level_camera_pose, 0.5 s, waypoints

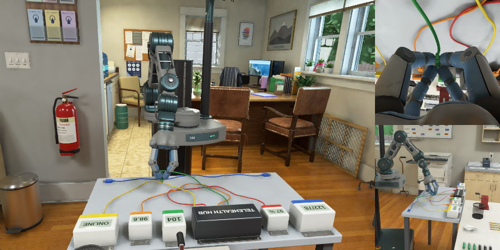R -78 412 837, -3 91 -42, 80 -23 -56, 12, tips 0 -18 157, 18 0 156, 0 14 154, -12 0 154. Base. Camera 509, 1 26 97, 100 -3 0
R480603459497591458580477444012t500500500i500500500m500500500r500500500 B500500500

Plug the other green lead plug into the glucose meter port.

R489616446504592461579473445000t500507497i489500495m500494497r505500498
